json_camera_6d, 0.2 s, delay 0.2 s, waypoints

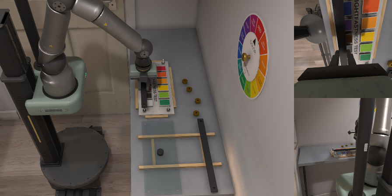R -15 -48 1412, 0 66 75, 100 -3 3, 24. Base. Camera 1103, 0 -66 -75
{"arm": {"position": [-0.015, -0.048, 1.412], "rotation": [-0.038, -0.752, 0.658, 0.999, -0.028, 0.026], "gripper": 0.024}, "base": [0.000, 0.000, 0.000]}

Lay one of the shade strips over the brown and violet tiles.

{"arm": {"position": [-0.014, -0.043, 1.415], "rotation": [-0.038, -0.753, 0.657, 0.999, -0.027, 0.026], "gripper": 0.014}, "base": [0.000, 0.000, 0.000]}
